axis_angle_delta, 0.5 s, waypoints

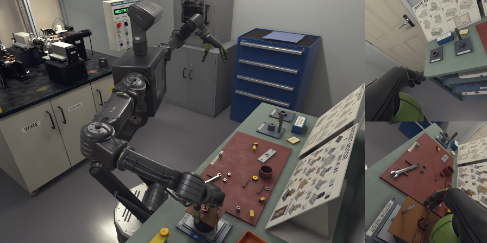R 358 -526 90, 2 -1 -100, 48 88 0, 81, tips 15 -1 124, 24 95 126, 6 95 125, -10 41 60, -22 40 54. L 333 302 306, 0 0 -100, -100 0 0, 96, tips 15 12 123, 21 -106 124, 4 -106 125, -13 -107 122, -28 -104 102. Base. Camera 376 -1083 775, -13 84 -53, 99 15 -1

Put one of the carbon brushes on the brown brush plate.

right position: -0.1 0.0 3.4; rotation: -0.39 -0.76 -0.53 0.1; gripper: 8.2; thumb: 0.1 0.0 0.0; index: 0.0 0.0 0.0; middle: 0.0 0.0 0.0; ring: 0.0 -0.1 0.6; little: 0.0 -0.1 0.4
left position: 0.0 0.0 0.0; rotation: -0.98 0.21 0.01 0.1; thumb: 0.0 0.0 0.0
base: 0.0 0.0 0.0
